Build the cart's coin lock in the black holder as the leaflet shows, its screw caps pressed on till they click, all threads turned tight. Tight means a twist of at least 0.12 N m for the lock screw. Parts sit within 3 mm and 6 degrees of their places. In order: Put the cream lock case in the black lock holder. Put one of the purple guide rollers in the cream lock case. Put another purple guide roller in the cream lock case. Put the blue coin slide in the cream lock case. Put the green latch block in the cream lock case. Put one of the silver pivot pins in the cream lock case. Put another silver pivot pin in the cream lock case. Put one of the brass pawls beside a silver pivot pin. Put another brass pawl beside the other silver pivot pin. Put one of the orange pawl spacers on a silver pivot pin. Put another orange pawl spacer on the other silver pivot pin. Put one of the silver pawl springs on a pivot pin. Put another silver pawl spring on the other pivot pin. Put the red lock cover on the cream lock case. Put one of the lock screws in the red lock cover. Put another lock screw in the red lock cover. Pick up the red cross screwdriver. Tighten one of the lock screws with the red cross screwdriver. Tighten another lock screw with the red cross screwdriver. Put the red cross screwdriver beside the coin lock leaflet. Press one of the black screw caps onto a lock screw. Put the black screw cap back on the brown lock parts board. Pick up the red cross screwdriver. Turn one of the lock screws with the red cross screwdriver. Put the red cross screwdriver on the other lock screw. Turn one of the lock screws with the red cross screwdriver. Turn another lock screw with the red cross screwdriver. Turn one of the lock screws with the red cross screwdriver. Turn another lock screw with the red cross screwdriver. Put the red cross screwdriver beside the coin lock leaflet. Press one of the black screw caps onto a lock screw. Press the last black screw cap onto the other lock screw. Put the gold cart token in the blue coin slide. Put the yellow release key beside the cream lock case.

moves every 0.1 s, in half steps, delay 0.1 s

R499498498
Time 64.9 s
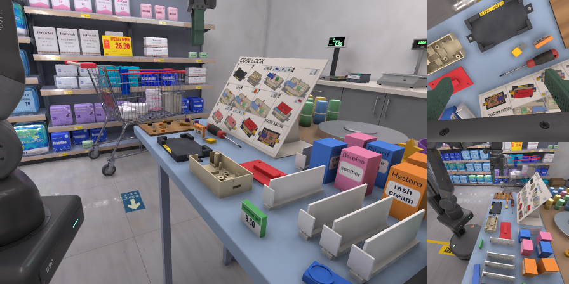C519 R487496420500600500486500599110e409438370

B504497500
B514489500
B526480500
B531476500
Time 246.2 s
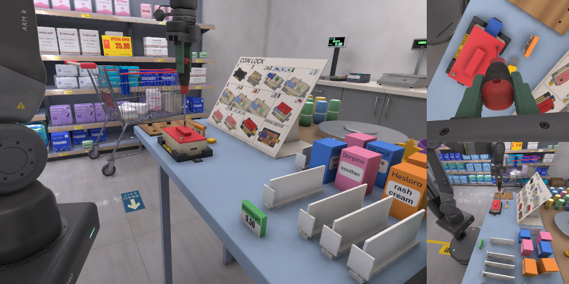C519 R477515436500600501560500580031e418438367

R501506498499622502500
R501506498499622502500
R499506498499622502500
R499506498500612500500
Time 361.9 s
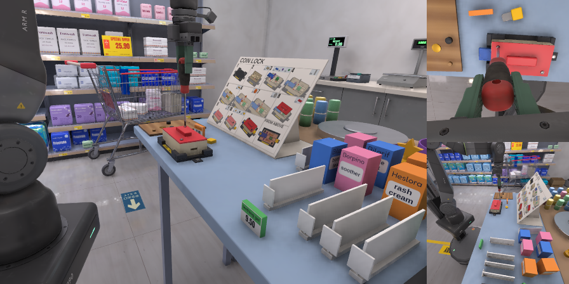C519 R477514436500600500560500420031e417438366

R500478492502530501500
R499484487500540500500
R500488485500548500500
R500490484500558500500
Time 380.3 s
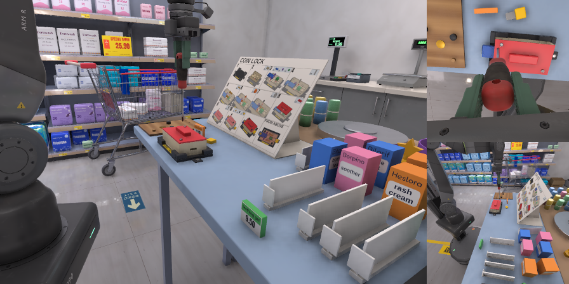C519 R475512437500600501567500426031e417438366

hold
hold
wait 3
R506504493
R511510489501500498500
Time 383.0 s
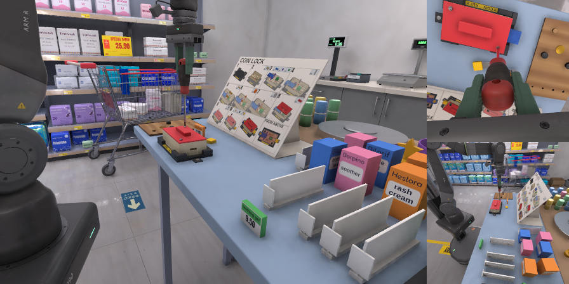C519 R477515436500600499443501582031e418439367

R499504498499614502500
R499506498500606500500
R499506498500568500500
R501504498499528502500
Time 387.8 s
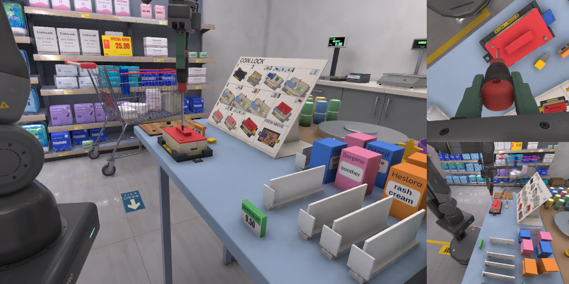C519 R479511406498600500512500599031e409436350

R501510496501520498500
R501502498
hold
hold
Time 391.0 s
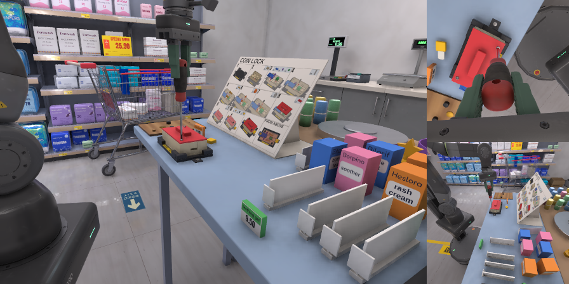C519 R478515403501600499450500413031e407436348

R499490498
R493486494500512500500
R486486492500522500500
R480492488500528500500
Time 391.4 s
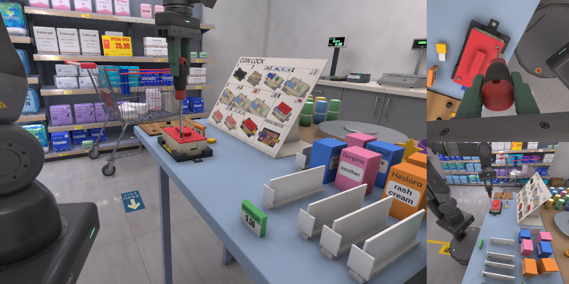C519 R477513403501600499444500417031e406436346

R480502488500532500500
R488516492500538500500
R495528497500542500500
R499536498500540500500
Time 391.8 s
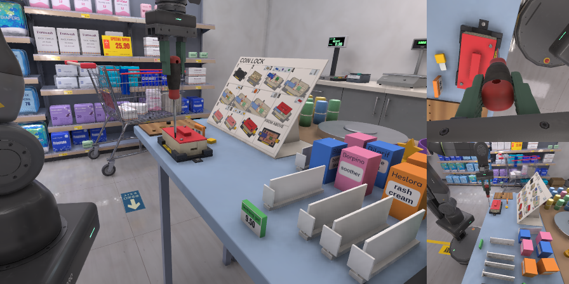C519 R474515401501600499425500434031e404436345

R499534498500536500500
R501522498500522500500
hold
R500500500
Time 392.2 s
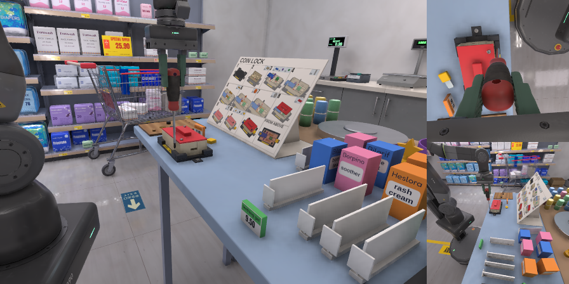C519 R474521401501600498413500451031e405436346

hold
hold
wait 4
R504498501
R508498502
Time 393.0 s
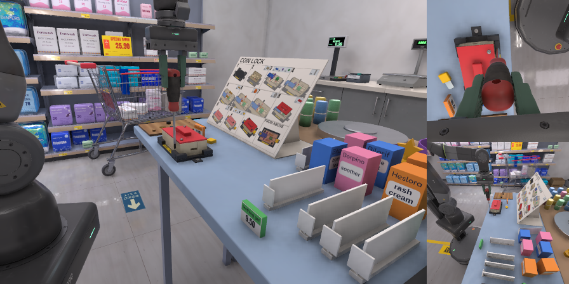C519 R474521401501600498413500451031e405436346

R508500502
R504500501
R502500501
R502498501
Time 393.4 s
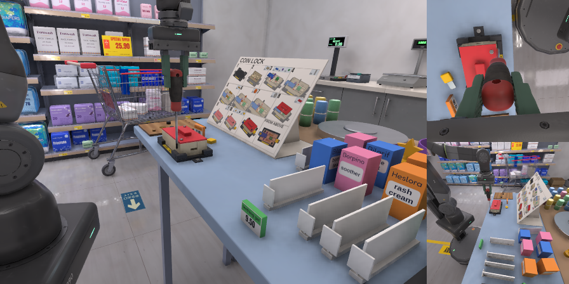C519 R475521402501600498413500451031e406436347

hold
hold
hold
R497488497
R493474496
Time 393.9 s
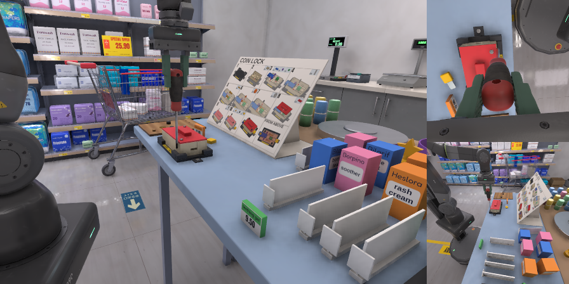C519 R475520402501600498413500451031e406436347

R491458495
R496450501
R501462519
R506478539
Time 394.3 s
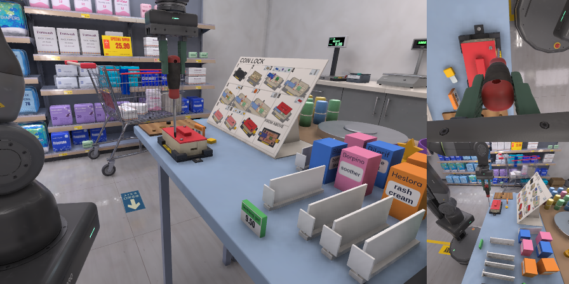C519 R474511403501600498413500451031e405436345

R511492559
R514498570
R515500576
R513500576
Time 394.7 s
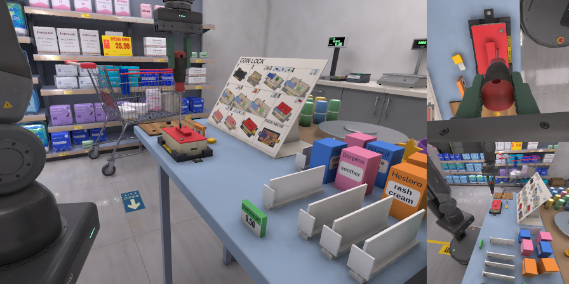C519 R477511417501600498413500451031e411436354

R513500576
R513500574
R513502568
R510508556
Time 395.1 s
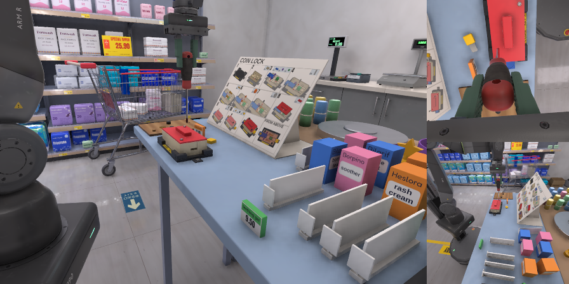C519 R480511433501600498413500451031e418438366

R505524535
R503538513
R500542500
R499538498
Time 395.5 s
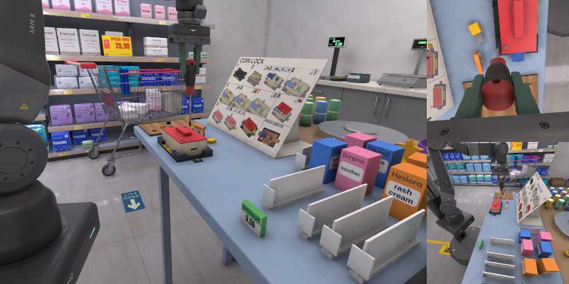C519 R481518438501600498413500451031e420440371

R499522498
hold
hold
hold
hold
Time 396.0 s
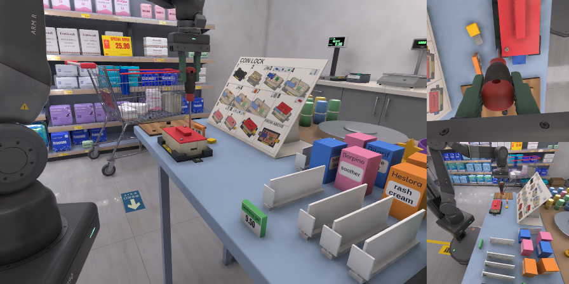C519 R481521438501600498413500451031e421440372

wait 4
R497500497
R495500495
R493498494
hold
R497498497
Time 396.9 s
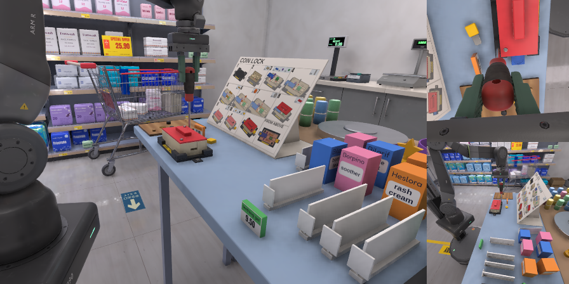C519 R480521438501600498413500451031e420440371

R497498497
hold
hold
hold
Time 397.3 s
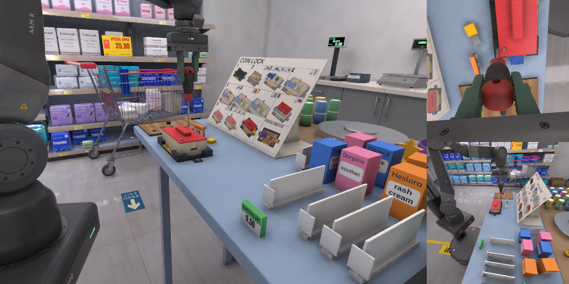C519 R479521438501600498413500451031e420440371

R504490499
R510478503500494500500
R510460503500476500500
R504446501500458500500
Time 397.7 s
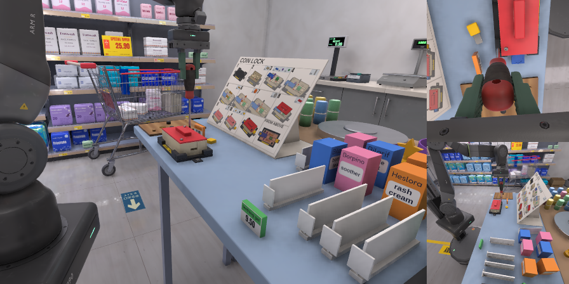C519 R481517438501600498417500445031e420440371

R493450494500454500500
R485466488500458500500
R475484479500458500500
R469500475500458500500
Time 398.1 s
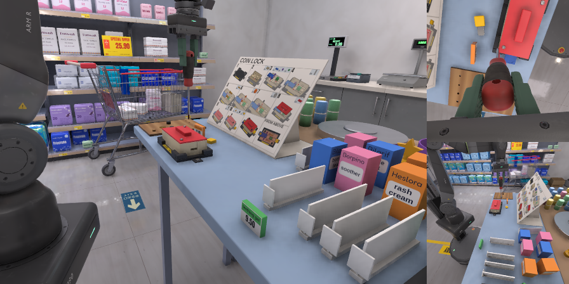C519 R478510436501600499439500421031e418439367

R476512481500466500500
R486520490500478500500
R495516497500488500500
hold
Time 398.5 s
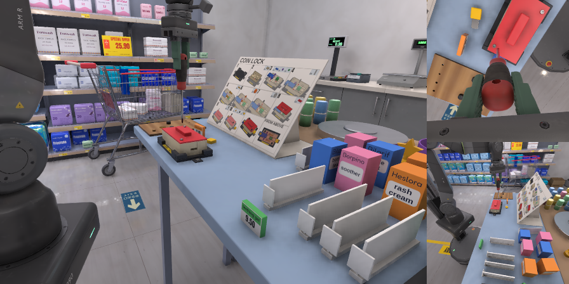C519 R475513434502600499455500411031e416438364

hold
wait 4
R507504504
R514508510
R511512507
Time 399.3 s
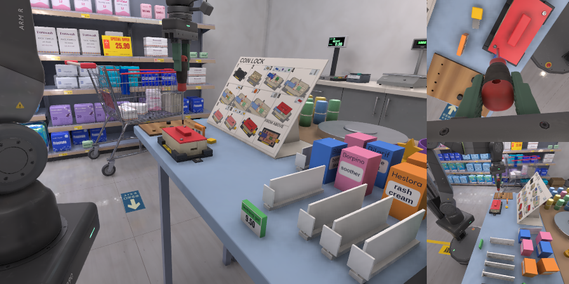C519 R476514435502600499455500411031e417438366

R504512501502508501500
R499508498502546501500
R499504498500586500500
R498504499500608500500
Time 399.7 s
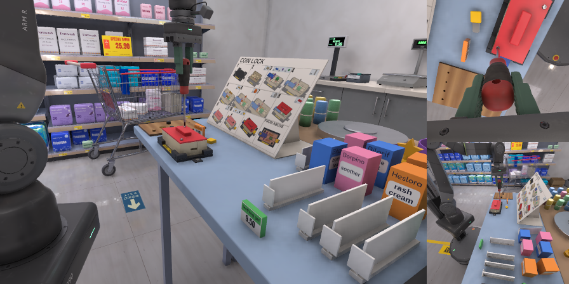C519 R477515436501600499429500429031e417439367

R499504498500612500500
R499504498500612500500
R499504498502612501500
R499504498500614500500
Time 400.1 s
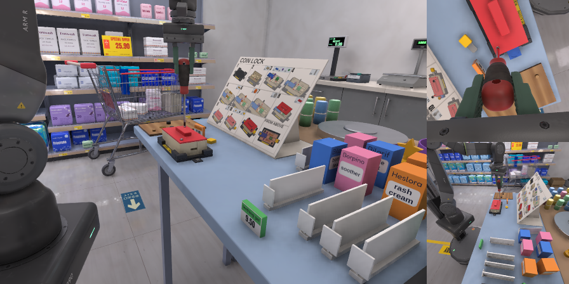C519 R477515435500600498400500503031e418439367

R500504500500614500500
R500504500500612500500
R501504498502612501500
R499504498502614501500
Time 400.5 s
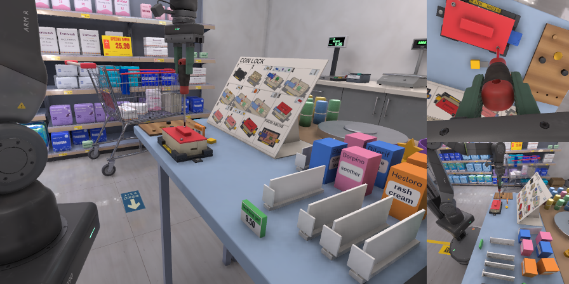C519 R477515436499600499434500576031e418439368

R498504499502614501500
R498504499500614500500
R500506500502606501500
R501506498502568501500
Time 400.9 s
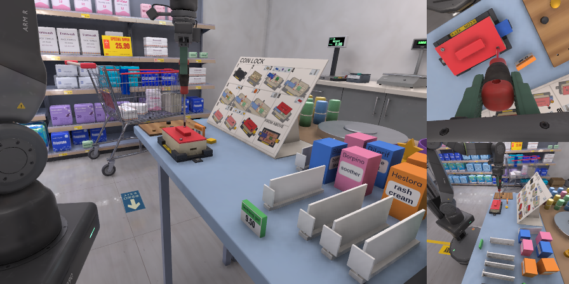C519 R476515436499600500508500600031e418439367

R501504498502528501500
hold
hold
R498504499500494500500
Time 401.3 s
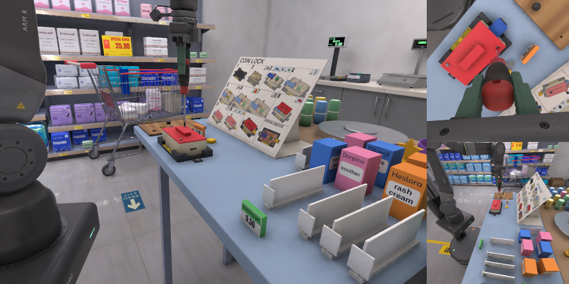C519 R477515436499600500520500598031e418439367

R498502499500486500500
R501500498500488500500
R501498498
R501494498
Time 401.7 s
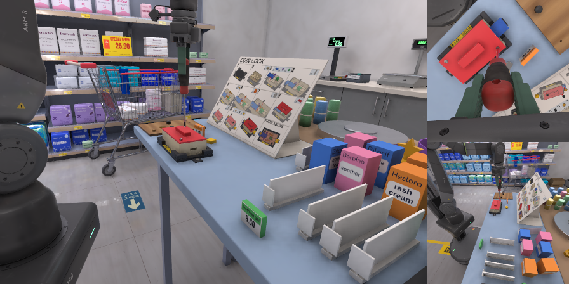C519 R477515436499600500513500599031e418439367

R499488498500498500500
R499478496502492501500
R500472494500484500500
R500474485500470500500
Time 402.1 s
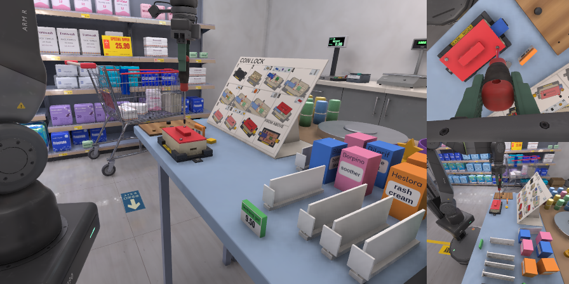C519 R477512435499600500507500600031e417438366

R500480477500456500500
R501488467500436500500
R502494463500418500500
R500496461500406500500
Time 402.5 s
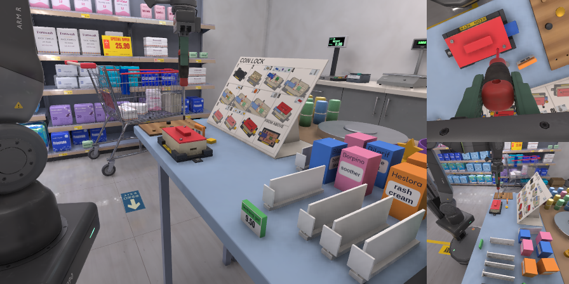C519 R477509430499600500463500593031e416438362

R501498459500400500500
R500498461498396499500
R502498463498394499500
R502498463500394500500
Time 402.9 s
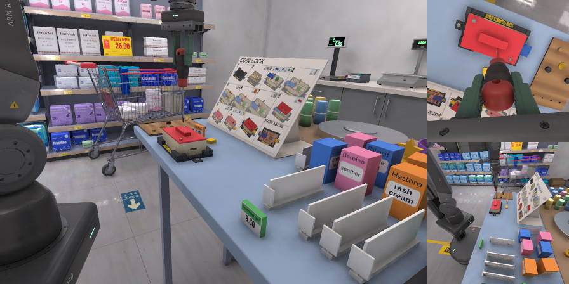C519 R477509422499600498409500542031e413437357

R502498461500394500500
R500500461500394500500
R500500461500396500500
R500500461500400500500
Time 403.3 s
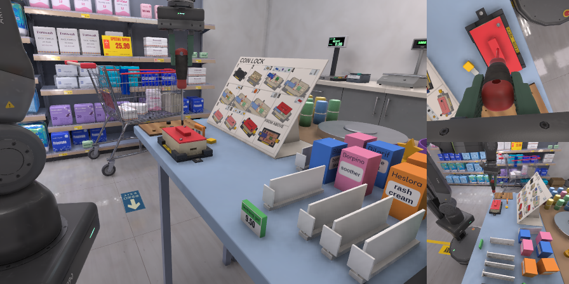C519 R477509414500600498406500466031e410436352

R502502463500408500500
R501506467500426500500
R500510475501444498500
R500514485501456498500
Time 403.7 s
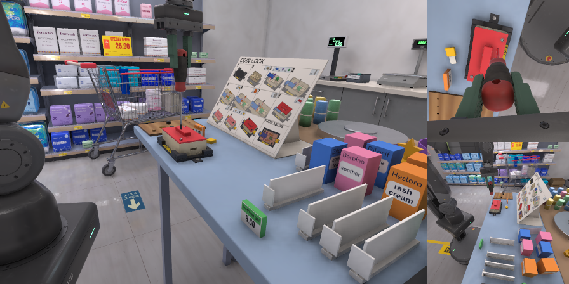C519 R478510407501600499438500421031e407436348

R500516492498466499500
R501512496498482499500
R501504498500494500500
hold
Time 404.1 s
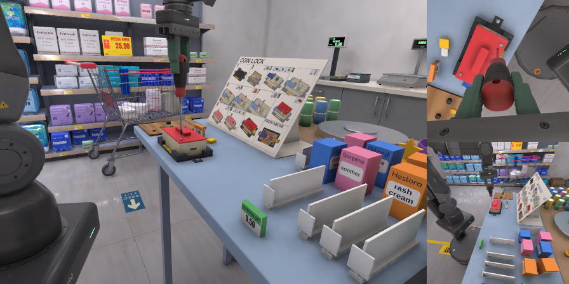C519 R478513406502600499452500412031e407436348

hold
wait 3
R499504489
R498510483
R500512485
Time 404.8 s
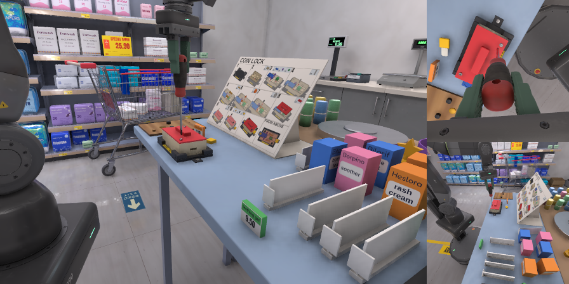C519 R478514405502600499452500412031e407436348

R500512494500508500500
R501510498500546500500
R500506500500586500500
R500504500500608500500
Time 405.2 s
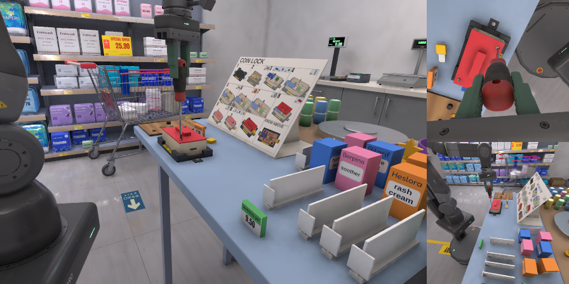C519 R478515404502600499433500425031e407436348

R498504499500612500500
R498504499500612500500
R498504499500612500500
R500504500499614502500
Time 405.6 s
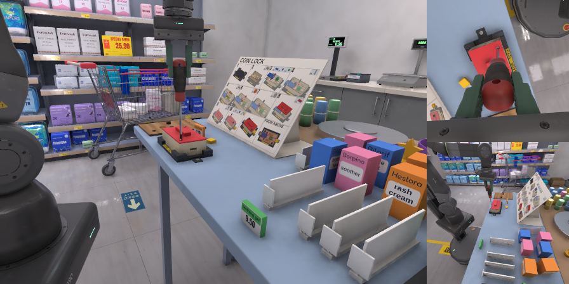C519 R477515404501600498400501497031e407436348

R501504498501614502500
R499506498502612501500
R498506499500612500500
R498506499499614502500
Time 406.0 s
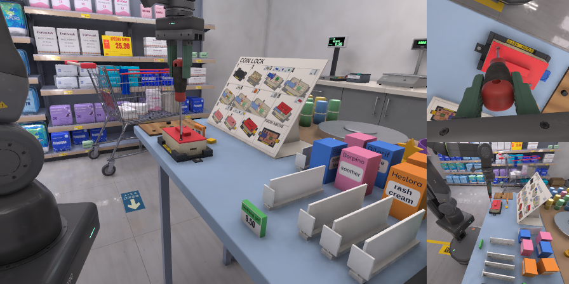C519 R477515404499600499430500571031e407436348

R500506500499614502500
R498506499499614502500
R498506499499606502500
R498506499501568502500
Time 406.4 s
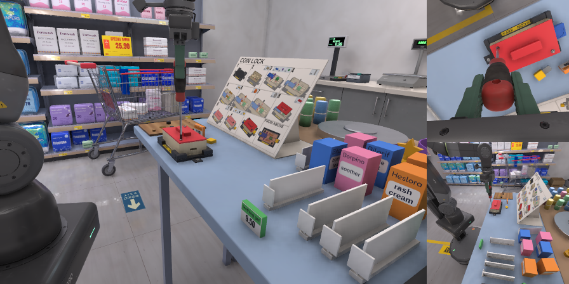C519 R477515404499600500503500600031e407436348

R498506499502528501500
R500506500500508500500
hold
R501506498499502502500
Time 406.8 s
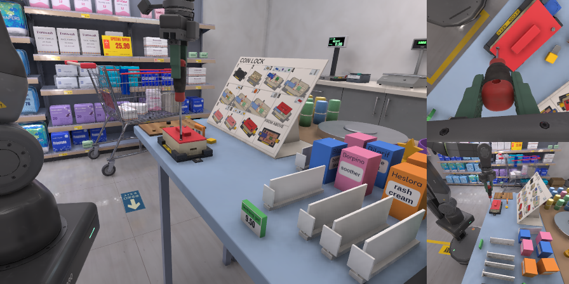C519 R477515404499600501523500597031e407436348

R501504498500494500500
R500502500500488500500
R500500500500488500500
R500498500
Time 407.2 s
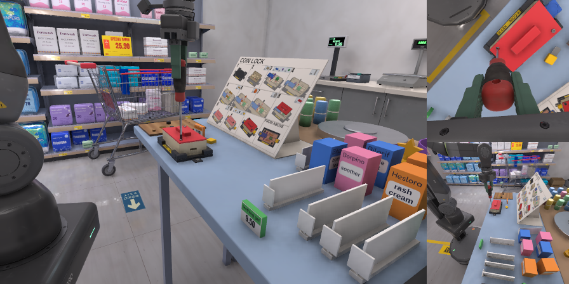C519 R477515404499600500518500598031e407436348

R501494498
R501488498
R502478501499496502500
R506470508499488504500
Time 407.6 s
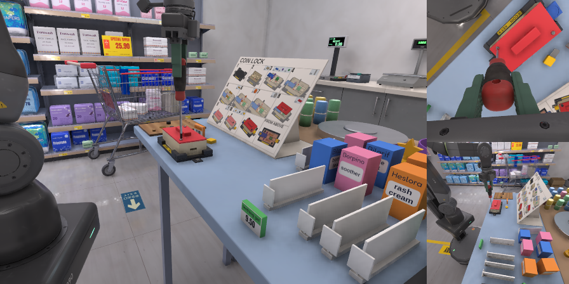C519 R477514404499600501516500599031e407436348

R526470528500468508500
R545476547501446513500
R558488561498424516500
R561494566495410519500
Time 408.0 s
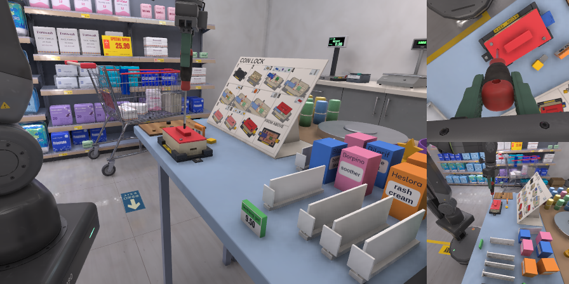C519 R484508411491600499486500599031e418437360

R559498564490402520500
R557500559487400517500
R553500556484402514500
R549502555482402512500
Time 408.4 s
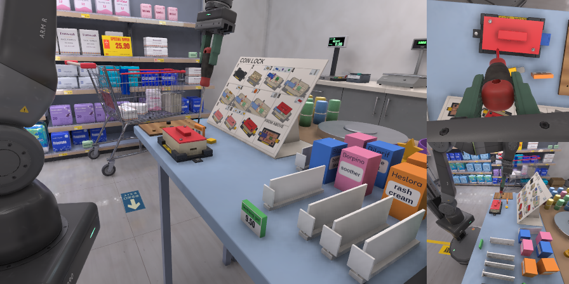C519 R497508425484597481424501565031e435446381

R546510552481406509500
R543522547482412505500
R537542539481416501500
R530560529482416497500
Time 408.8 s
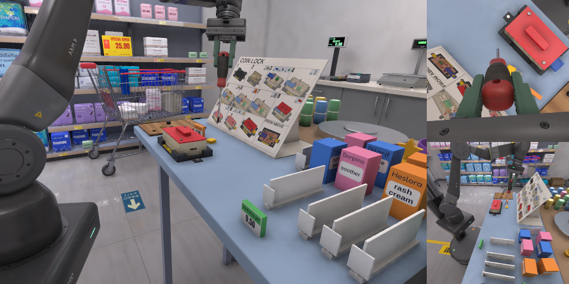C519 R507512436498592461400500504031e441455396

R518578519485422496500
R508586508487434494500
R501572502493460496500
R501548498
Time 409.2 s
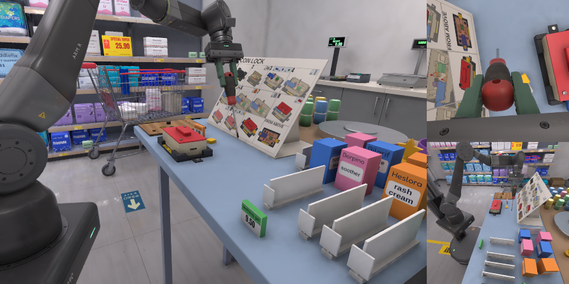C519 R511528440523587456412500453031e438456399

R499522498
R499506498500500500500
hold
hold
